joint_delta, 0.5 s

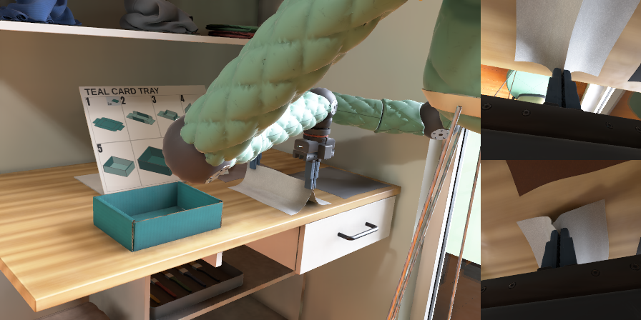R joints 30 35 -43 96 44 -96 46, 742 -244 865, 0 0 -100, -14 -99 0, 2. L joints 43 8 -81 99 44 -97 76, 529 -216 865, 0 0 -100, -13 -99 0, 2. Torso joints 884. Base. Camera -84 812 1221, 62 -74 -25, -75 -65 7

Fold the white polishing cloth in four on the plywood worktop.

R515507514534519458513498 L514497521533520458513498
